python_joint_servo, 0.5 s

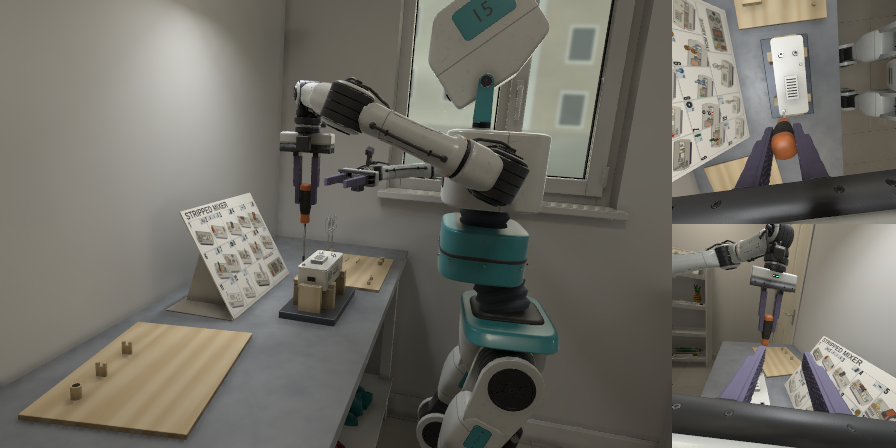R joints 29 83 -38 105 -7 54 -96, 453 -226 330, 30 95 -6, 95 -30 1, 55. L joints 111 14 -93 77 -69 96 -26, 478 32 310, -2 -1 -100, -100 1 2, 29. Torso joints 374. Base. Camera 167 1175 486, 19 -96 -20, -98 -21 6
right.servo_j([0.505, 1.456, -0.659, 1.825, -0.120, 0.935, -1.684])
right.gripper.move(0.055)
left.servo_j([1.941, 0.236, -1.625, 1.343, -1.205, 1.679, -0.462])
left.gripper.move(0.029)
torso.move(0.374)
base.move(0.000, 0.000, 0.000)

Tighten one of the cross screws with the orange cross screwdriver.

right.servo_j([0.503, 1.455, -0.660, 1.824, -0.120, 0.935, -1.686])
left.servo_j([2.021, 0.254, -1.732, 1.390, -1.133, 1.587, 0.685])
left.gripper.move(0.000)
